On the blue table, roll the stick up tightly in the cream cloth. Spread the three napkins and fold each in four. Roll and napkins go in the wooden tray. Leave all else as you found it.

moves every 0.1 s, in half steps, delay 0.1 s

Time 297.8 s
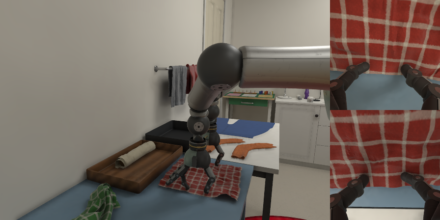C511 R547608495499600500407499536052t500464645i523602629m500534646r477602630e602503531 L526607438500600500593500464051t500536645i523397629m500466647r477399631e528501373

hold
hold
Rt500503500m500498500 Lt500497500m500503500r500498498
Rt500505500m500495500 Lt500495500m500505500
Lt500495500
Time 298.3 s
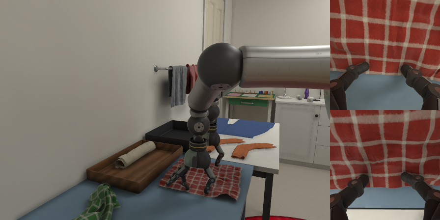C511 R547608495499600500407499536051t500465645i523603629m500533646r477602630e602503530 L526607438499600500593500464050t500535645i523397629m500467647r477399631e528501373

Rt500505500 Lt500495500m500505500
Rt500505500m500496500 Lt500494500m500505500
Rt500505500m500496500 Lt500494500m500506500
Rt500505500m500496500 Lt500494500m500506500
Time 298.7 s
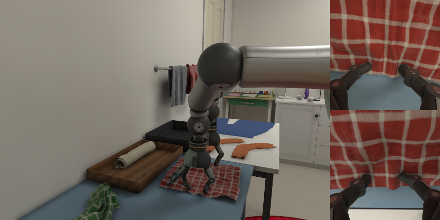C511 R547608495500600500407500536042t500469645i523603629m500529646r477602630e602503530 L526607438500600500593500464040t500530645i523397629m500472647r477400631e528501373

Rt500505500m500496500 Lt500494500m500506500
Rt500505500m500496501 L500504500t500494500m500506500
Rt500505500m500496501 Lt500494500m500506500
Rt500505500m500496500 Lt500494500m500506500
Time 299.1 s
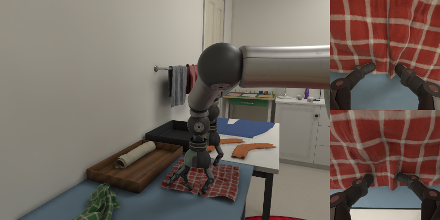C511 R547608495500600500407500536034t500473645i523603629m500525646r477602630e602503530 L526607438500600500593500464027t500524645i523397629m500479647r477400631e528501373

Rt500505500m500495500 Lt500494500m500506500
Rt500505500m500495500 Lt500494500m500506500
Rt500506500m500495500 Lt500494500m500506500
Rm500495500 Lt500495500m500506500
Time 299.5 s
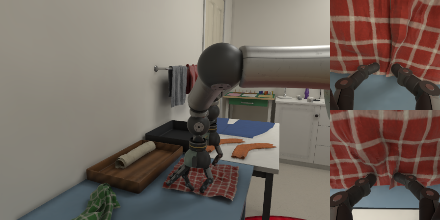C511 R547608495500600500407500536025t500478645i523603629m500521647r477602630e602503530 L526607438500600500593500464015t500518645i523397629m500485647r477400631e528501373

Rt500506500m500495500 Lt500495500m500506500
Rt500506500m500495500 Lt500495500m500506500
Rt500506500m500495500 Lt500495500m500506500
Rt500506500m500495500 Lt500495500m500506500
